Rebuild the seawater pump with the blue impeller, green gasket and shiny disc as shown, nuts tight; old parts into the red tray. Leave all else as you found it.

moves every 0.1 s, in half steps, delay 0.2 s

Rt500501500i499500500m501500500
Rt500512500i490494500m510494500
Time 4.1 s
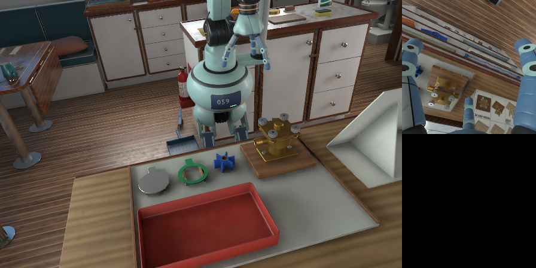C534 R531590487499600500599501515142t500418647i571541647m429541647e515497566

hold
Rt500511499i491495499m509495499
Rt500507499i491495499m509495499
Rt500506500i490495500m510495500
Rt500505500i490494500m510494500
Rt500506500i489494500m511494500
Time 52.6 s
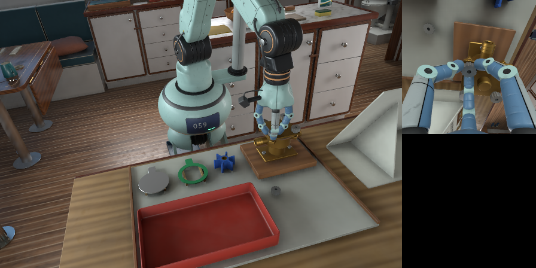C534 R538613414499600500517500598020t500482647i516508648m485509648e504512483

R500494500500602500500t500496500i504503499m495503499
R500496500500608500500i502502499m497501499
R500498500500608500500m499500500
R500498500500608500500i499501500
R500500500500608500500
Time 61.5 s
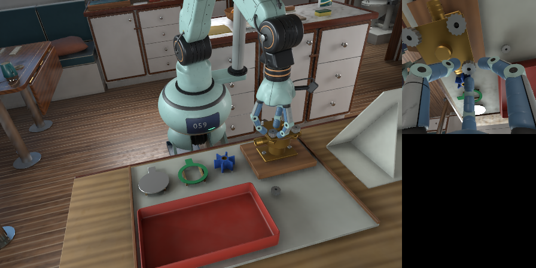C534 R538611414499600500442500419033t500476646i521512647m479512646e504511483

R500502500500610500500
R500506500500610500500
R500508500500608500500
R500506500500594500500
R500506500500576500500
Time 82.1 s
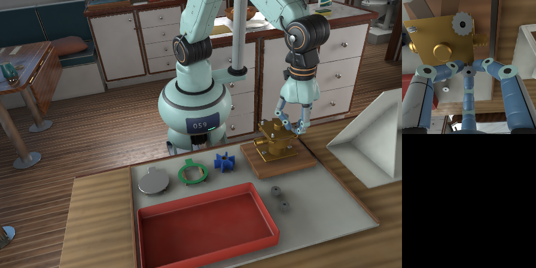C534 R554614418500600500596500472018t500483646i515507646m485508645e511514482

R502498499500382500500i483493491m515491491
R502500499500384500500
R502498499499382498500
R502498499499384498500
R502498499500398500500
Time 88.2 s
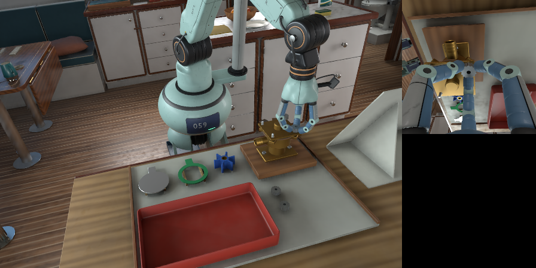C534 R555613418500600500476500403018t500483645i514509645m484508645e510514482

R502498499500382500500
R500498500497382499500
R500498500499382498500
R500498500500384500500
R500498500500384500500
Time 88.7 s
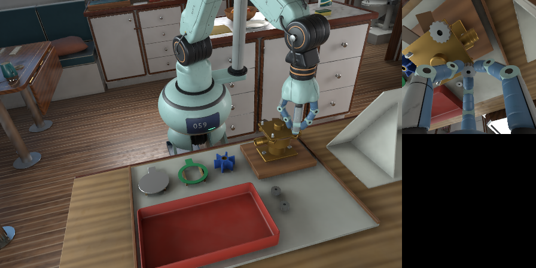C534 R555613418500600500568500427018t500483645i514509645m485508645e510514482

R500498500500384500500
R499498498499384498500
R502498499497382499500
R502498499497382499500
R502498499500382500500
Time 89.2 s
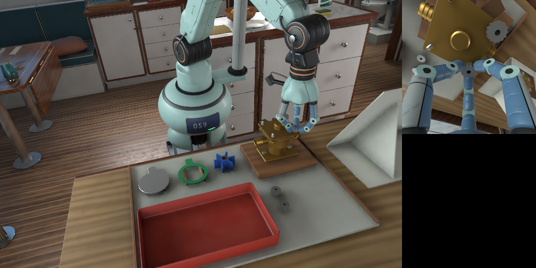C534 R555613418500600500593500537018t500483645i515509645m485508645e510514482

R501498497500388500500
R500498500500400500500
R500498500499416498500
R502498499499450498500
R502498499498482501500
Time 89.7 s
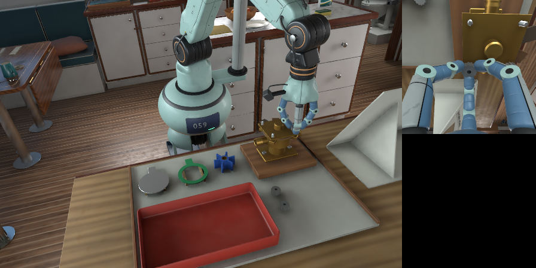C534 R555613418500600500518500598018t500483645i515509645m486508645e511514482

Ri487490492m512492492
R502498499500500500500
hold
hold
R502498499500504500500t500508496i490493494m509493495
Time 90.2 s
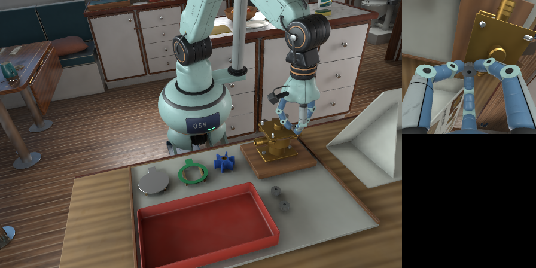C534 R555613418500600500503500600018t500483645i515508645m486508645e511514482

R502498499500510500500t500503499i496498499m503498499
R501496497500534500500t500499500i501501500m499501500
R500494500500564500500t500497500i502502500m497501500
R500492500500588500500t500497500
R500492500500604500500
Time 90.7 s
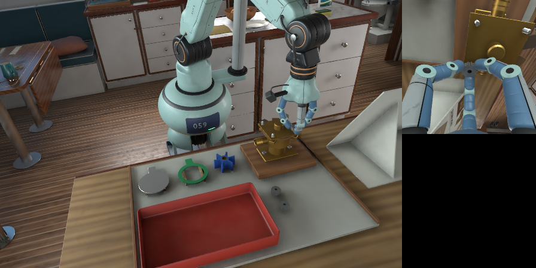C534 R555613418500600500521500598021t500482645i517509646m484510645e511514482

R500494500502608499500i501500500
R500498500502608499500
R500500500501610502500t500498500i501501500m499501500
R500500500501610502500t500497501i502501501m498502501
R500500500500608500500t500497501m497502501
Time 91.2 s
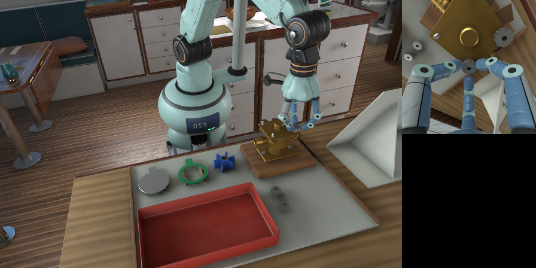C534 R555611418500600500588500548025t500480645i518510645m483510645e510514483

R500500500500610500500i502501501
R500500500500610500500m498501501
R500500500502610499500t500499500
R500500500502608499500
R500500500500610500500
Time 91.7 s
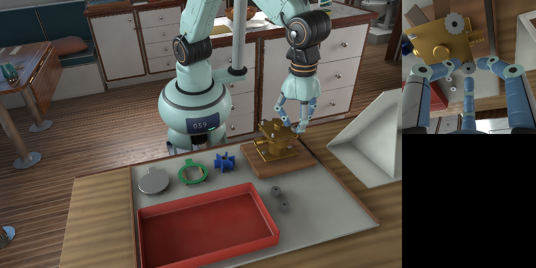C534 R555611418500600500586500449031t500477646i520511646m480512646e510514483

R500500500500608500500
R500500500500610500500
R498500501500610500500
R500500500502610499500
R500500500502608499500
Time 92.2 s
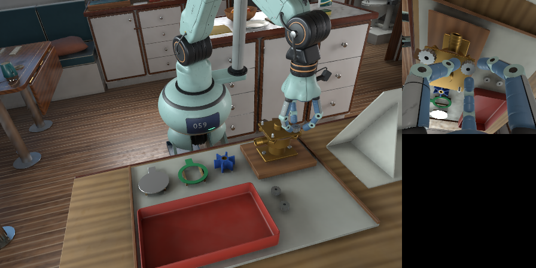C534 R555611418500600499491500400032t500476646i521512646m479512647e510514483

R500500500501608502500
R500502500501608502500
R500502500500608500500
R500504500500610500500
R500506500500608500500
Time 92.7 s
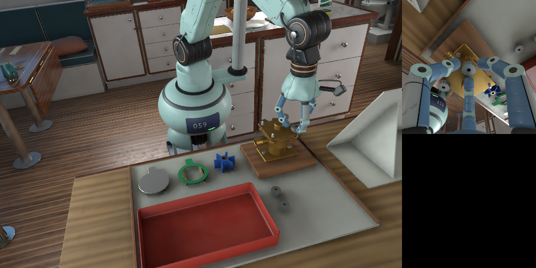C534 R555612418500600500410500456032t500476646i521512646m479512647e510514482

R500508500500596500500
R500506500500580500500
R500504500500546500500
hold
R500500500500502500500
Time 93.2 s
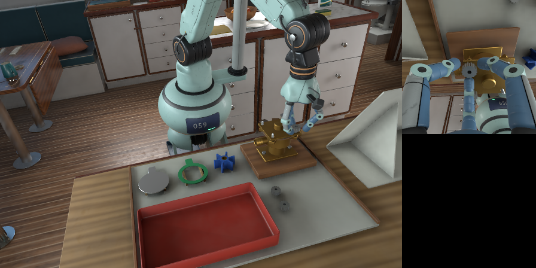C534 R555613418500600500408500539032t500476646i521512646m479512647e510514482

hold
Rt500505500i495497500m505497500
R500500500500498500500t500503500i499499499m502499499
Rt500505498i493496497m508496497
R500500500500496500500t500504500i496498500m504497500
R500500500500494500500i498499501m502498501
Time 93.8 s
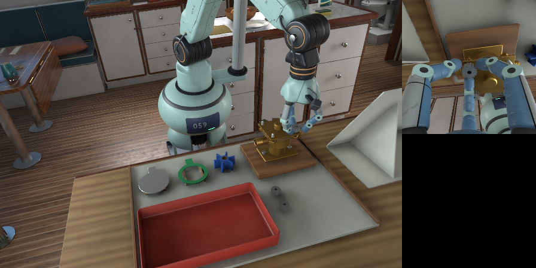C534 R555613418500600500409500541026t500479646i518510646m482511647e510514482

R500500500500488500500i503502501m497501501
R500500500500478500500t500502499i496498498m505498497
R500500500500454500500t500507496i489494494m513494493
R500500500500430500500t500509495i486492493m515492492
R500500500500406500500t500506497i490494495m511495495
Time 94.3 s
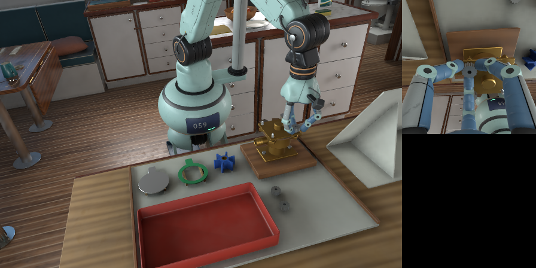C534 R555613418500600500406500534022t500482646i517510646m483509647e510514482

R500498500500392500500t500507497i489493494m512495494
R500498500499384498500t500508496i488492493m514494493
R500498500499384498500t500510495i486491492m516493492
R499498498499382498500
R501498497500382500500
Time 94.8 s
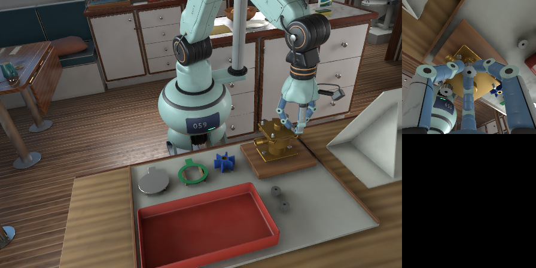C534 R555613418500600500415500447018t500483645i515509645m484507645e510514482

R502498499498382501500m516494492
R502498499497384499500
R502498499499384498500
R502498499500384500500
R502498499500386500500
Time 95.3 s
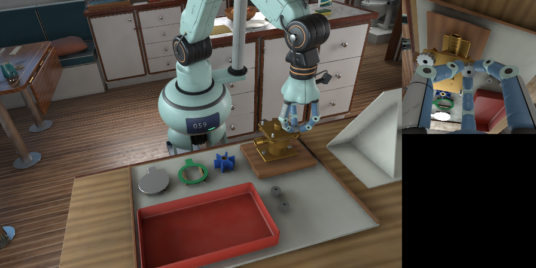C534 R554613418500600500498500400018t500483645i514508645m484507645e510514482

R502498499500382500500
R502498499500382500500
R502498499499384498500
R502498499499384498500
R500498500498384501500
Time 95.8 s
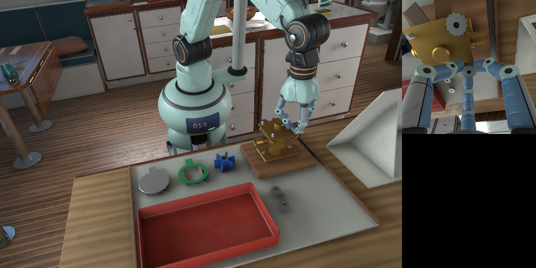C534 R554613418500600500592500462018t500483645i515508645m485507645e510514482

R502498499498382501500
R502496499500384500500
R500494500500382500500
R500496500499386498500
R500498500499396498500
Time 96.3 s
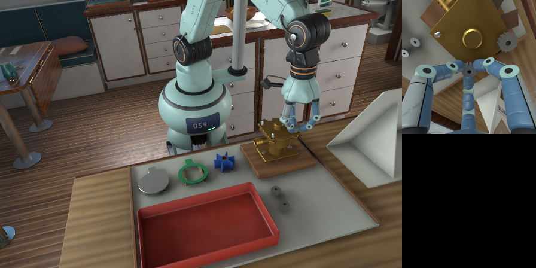C534 R555613418500600500576500565018t500483645i516507645m486507645e510514482

R500498500500416500500
R500498500500452500500
R500500500500484500500
Rt500508497i487493493m511495495
Rt500505497i490495494m508497496
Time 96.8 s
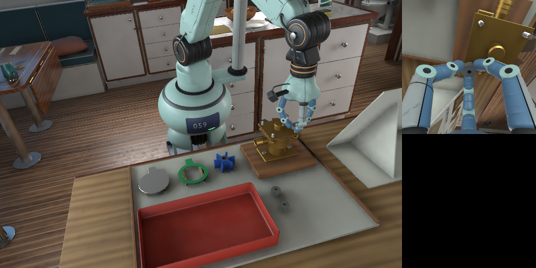C534 R555612418500600500504500600018t500483645i516507645m486508645e510514482

R500498500
R500488500t500506497
R499478498i490495495m509496496
R498474488500508500500
R499476473500520500500
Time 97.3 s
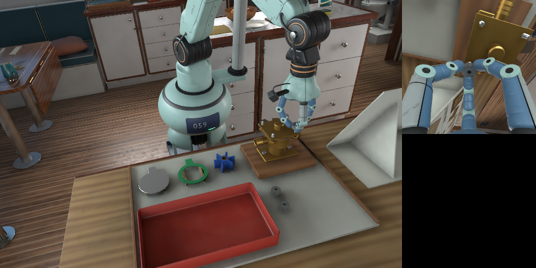C534 R555611418500600500504500600019t500483645i516507645m485508645e510514483

R499486457500546500500
R496496447501572502500
R496500447501592502500i489495494m510495495
R499500453500602500500t500508497i487494494m511494494
R498500455500608500500t500509496i485493492m513493493
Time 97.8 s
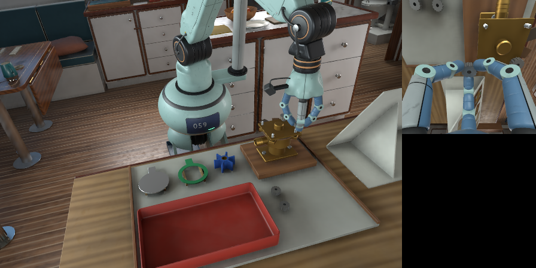C534 R554606409500600500537500593019t500483645i516507645m485508645e511517479

R497504458500608500500t500510496i485492492m514493493
R497506458500608500500
R497508458500608500500
R498514460500608500500
R498518463500608500500
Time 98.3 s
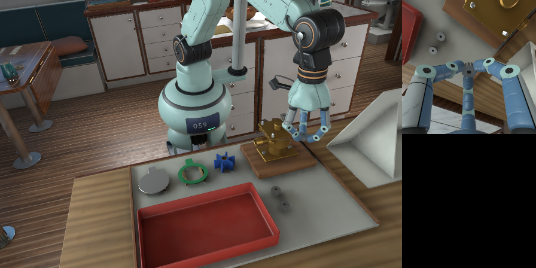C534 R553607397500600500598500521018t500483645i515508645m485507645e513524470

R497522465500610500500
R498526467500608500500
R500530470500608500500
R499534473500608500500
R499536478500610500500
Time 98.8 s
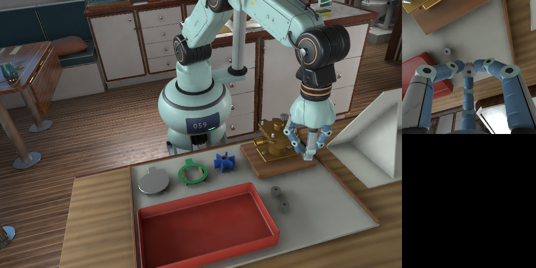C534 R553612387500600500569500427018t500483645i515508645m485507645e515533463

R498538480500608500500
R498542480500608500500
R498550480500604500500
R498558480500584500500
R499564482500560500500
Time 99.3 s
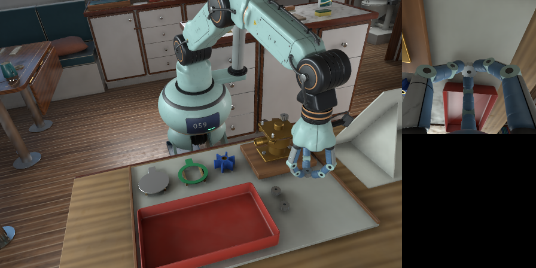C534 R552622381500600500474500403018t500483645i515508645m485507645e516541457

R499562489500532500500
R500552496
R500538500
R500522500
R500512500
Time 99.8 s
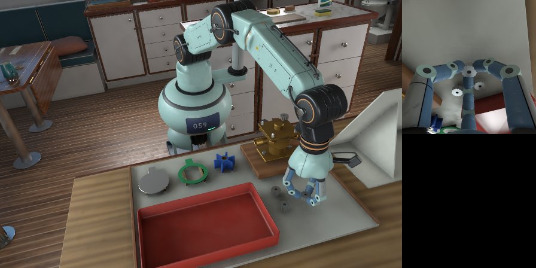C534 R552638377500600501433501426018t500483645i515508645m485507645e518551452

R500504500
hold
hold
Rt500507497i489493494m511495495
Rt500502499i496498498m504498498
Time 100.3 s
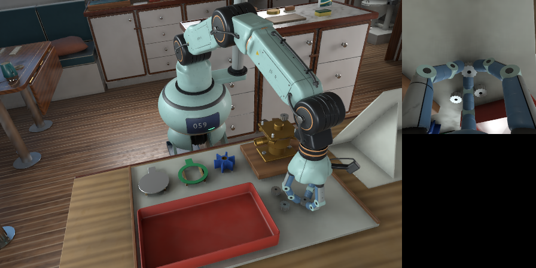C534 R552641377500600500433500426018t500483645i515508645m485507645e518552452

Rt500499500i501501500m499501500
R500500500t500497500i503502500m497502500
R500490500t500495500i504502500m496502500
R500474500t500496500
R500448504t500497500m497502500
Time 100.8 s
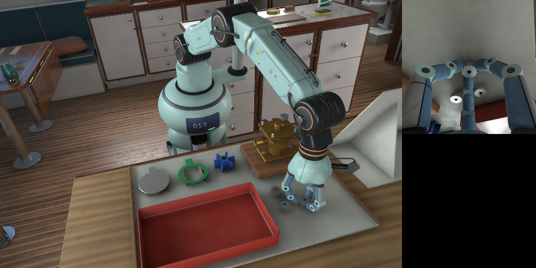C534 R552641377500600500433500426023t500481645i518509645m483508645e518552452

R501426511500504500500t500498501i502502501m497503501
R501414522500516500500t500498501i502502501
R499406535500530500500t500498501i502502501
R497408548501546502500t500498500i501502501
R497418561501558502500m499501500
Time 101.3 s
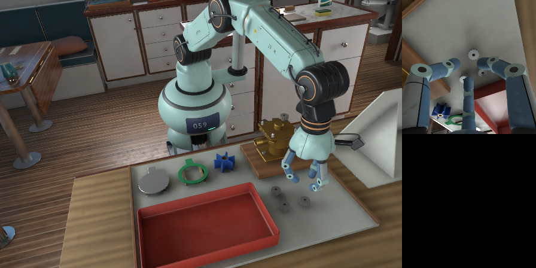C534 R552623380501600500427500431032t500476646i521511646m479512646e516543456

R499442576503566501500t500499500
R500464591502568499500
R499482601502568499500
R496494605503566501500
R495500603503564501500
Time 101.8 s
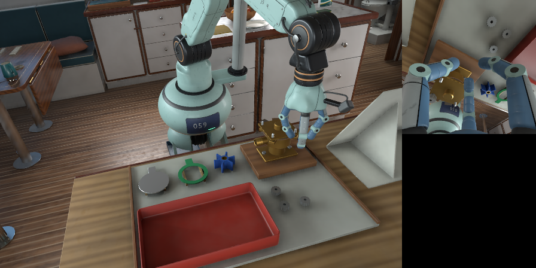C534 R552607401501600499402500482035t500474646i522513647m478513646e512523472

R498500599503560501500
R498498592503546501500
R499498581501528502500
R498500558501514502500
R499500535
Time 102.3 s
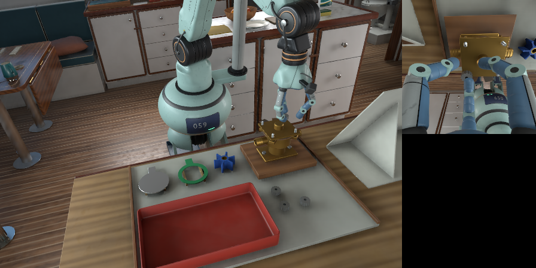C534 R551607427500600499405500532035t500474646i522513647m478513646e506508489

R500500516
R500500504502500499500
hold
hold
R499508498
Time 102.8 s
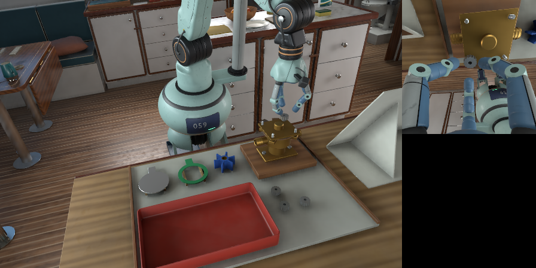C534 R551607434500600500407500536035t500474646i522513647m478513646e503505495

R499516498
R499524498
R499528498
R500524500
R500516500
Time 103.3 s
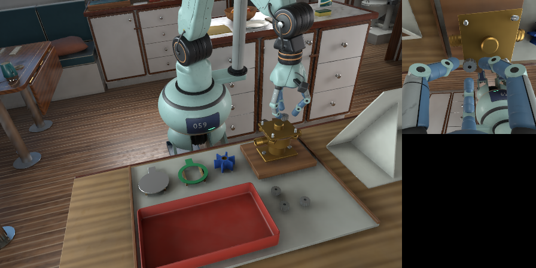C534 R551611434500600500407500536035t500474646i522513647m478513646e504506494

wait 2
R500500500
hold
Rt500505500i495497500m505498500
Rt500511500i490494500m510495500
R500500500500498500500t500512500i490494500m510494500
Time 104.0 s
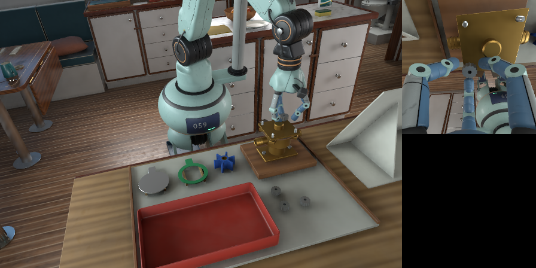C534 R551614434500600500407500536035t500474646i522513647m478513646e505507492

R500500500500496500500t500502499i496498498m503498498
R500500500500494500500t500504497i492495495m508495495
R500500500500490500500t500509494i486492491m515492491
R502500499500478500500t500508496i489494494m512494494
R502498499500454500500
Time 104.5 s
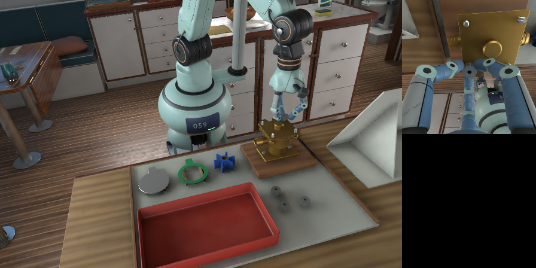C534 R551614434500600500405500533020t500483646i515509646m484509646e505507492

R500498500500428500500t500506498m511496495
R500498500500406500500t500507497i488492493m513495494
R500498500499390498500t500509496i487491492m515494492
R502498499499384498500t500510495i485490491m517493491
R501498497499384498500
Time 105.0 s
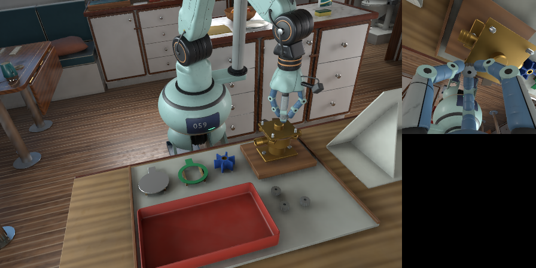C534 R551614434500600500404500471018t500484645i515509646m484508646e505507492

R501498497500384500500
R502498499500384500500m517494491
R502498499499382498500
R501498497499384498500
R502498499499382498500
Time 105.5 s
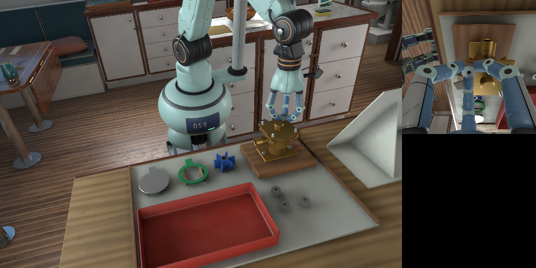C534 R551614434500600500470500404018t500483645i514508646m484508646e505507492

R502498499500382500500
R502498499500382500500
R502498499499384498500
R502498499499384498500
R502498499499382498500m516495492
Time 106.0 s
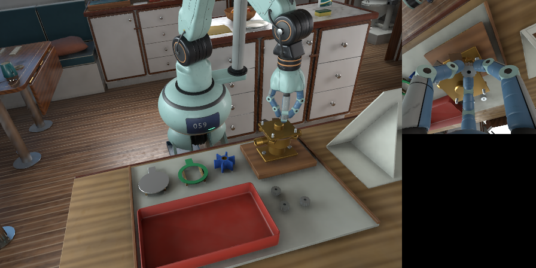C534 R550614434500600500578500438018t500483645i515508646m485508645e505507492

R502498499500384500500
R502498499500382500500
R502498499499382498500
R502498499499384498500
R500498500499384498500
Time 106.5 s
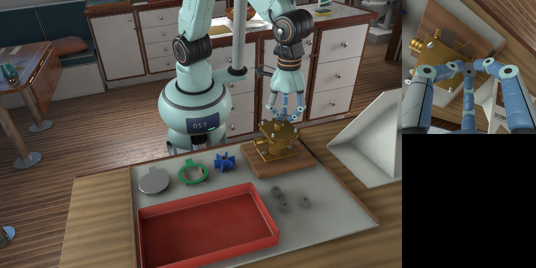C534 R551614434500600501591500542018t500483645i516507646m486508645e505507492

R500498500499386498500
R500498500499398498500
R500498500500418500500
R500498500498452501500
hold
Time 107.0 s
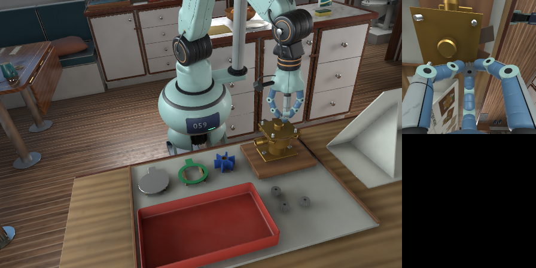C534 R551614434500600501512499599018t500483645i516508646m486509645e505507492

R500498500500498500500t500506497i488495494m509497496
hold
Rt500505498i491496496m507498497
Rt500502500i497498499m503499499
R500498500500508500500t500499500i501500500m499500500
R500496500500534500500t500497500i503501500m498501500
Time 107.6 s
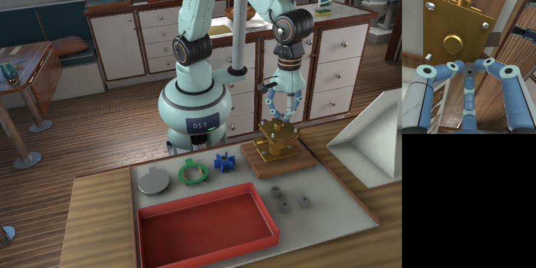C534 R551614434500600500499500600019t500483645i516508646m485509646e505507492

R500494500500564500500t500496499m497501499
R500492500500588500500
R501492502500602500500t500499500i501501500m498501500
R501494502501608502500
R500498500503610501500t500499501i501501500
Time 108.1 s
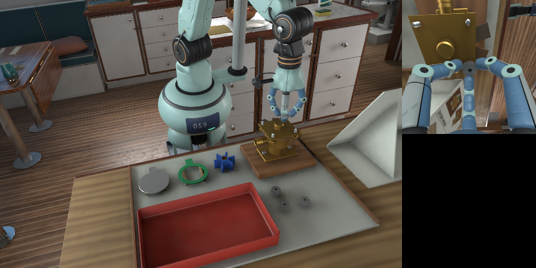C534 R551612434500600500540500592025t500479645i519509646m483510645e505507493

R499500498500610500500t500498501i501502500m498501501
R500500500500608500500t500497501i501502500
R500500500500608500500m498501501
R500500500501610502500i501501500
R500500500503610501500
